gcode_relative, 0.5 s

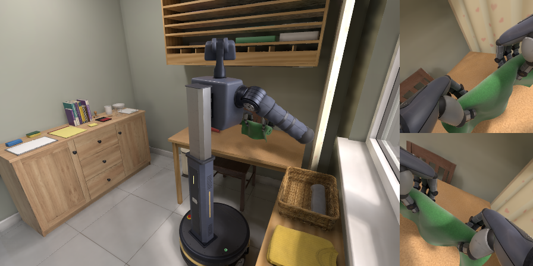R 456 -70 227, 2 21 -98, 98 17 6, 16, tips 16 29 125, 21 60 126, 4 58 126, -12 52 122, -27 54 109. L 457 68 227, 3 -21 -98, -98 17 -6, 16, tips 17 -27 125, 21 -60 126, 4 -57 126, -13 -51 122, -28 -52 110. Base. Camera -799 -820 788, 59 71 -39, 76 -65 -3

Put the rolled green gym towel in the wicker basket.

T1 G91 G1 X0.2 Y-0.9 Z-0.3 A0.0 B0.0 C0.0 S0.7
T2 G91 G1 X0.2 Y-0.6 Z0.3 A-0.1 B0.0 C-0.4 S0.8
T2 M100 (ring) -0.5 1.0 -0.3
M100 (base) 0.0 0.0 -16.7
